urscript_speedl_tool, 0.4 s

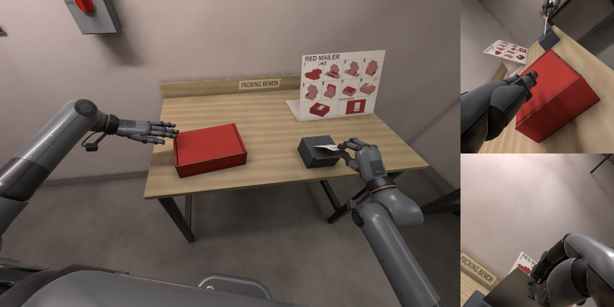R 375 438 384, -10 51 86, -7 -86 50, 0, tips 17 42 123, 24 55 124, 6 55 124, -14 43 57. L -289 483 443, 17 98 14, -93 21 -30, 26, tips 58 -103 74, 33 -143 97, 6 -150 106, -22 -144 97. Base. Head 8 50. Camera 584, 0 77 64, 100 0 0

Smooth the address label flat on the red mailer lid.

speedl(in_tool([-0.001, 0.080, -0.057, 0.00, 0.00, 0.00]), a=5) # right
rq_move(255) # right
set_thumb([0.000, 0.000, 0.000]) # right
set_index([0.000, 0.000, 0.000]) # right
set_middle([0.000, 0.000, 0.000]) # right
set_ring([0.000, 0.000, 0.000]) # right
speedl(in_tool([0.000, 0.000, 0.000, 0.00, 0.00, 0.00]), a=5) # left
rq_move(185) # left
set_thumb([0.000, 0.000, 0.000]) # left
set_index([0.000, 0.000, 0.000]) # left
set_middle([0.000, 0.005, 0.005]) # left
set_ring([0.000, 0.000, 0.000]) # left
set_base([0.000, 0.000, 0.000])
set_head([0.00, 0.00])
